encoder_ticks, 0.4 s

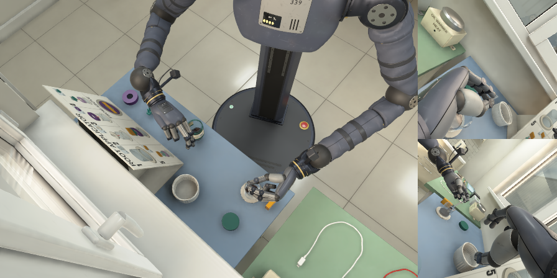R joints -16 35 5 120 88 -50 -67, 430 -201 171, 44 37 -82, 37 76 54, 60, tips 15 9 125, 23 85 126, 7 84 125, -10 40 66, -21 39 60. L joints 7 34 -43 99 49 -2 74, 495 36 125, 19 -97 -11, -96 -21 17, 0, tips 14 -41 124, 24 -52 125, 6 -53 125, -10 -43 56, -22 -42 51. Torso joints 738. Base. Camera 809 60 1144, -38 -17 -91, -31 95 -5
1867,2446,2109,3408,3049,1481,1284,60,15,9,125,23,85,126,7,84,125,-10,40,66,-21,39,60,2124,2429,1557,3169,2602,2028,2894,0,14,-41,124,24,-52,125,6,-53,125,-10,-43,56,-22,-42,51,738,0,0,2048

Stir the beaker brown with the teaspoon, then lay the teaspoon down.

1869,2445,2108,3406,3049,1481,1284,61,15,9,125,24,85,126,6,85,125,-10,40,66,-21,39,60,2070,2408,1595,3202,2578,2006,2875,0,15,-53,119,22,-46,123,6,-46,121,-11,-42,56,-21,-41,51,738,0,0,2048
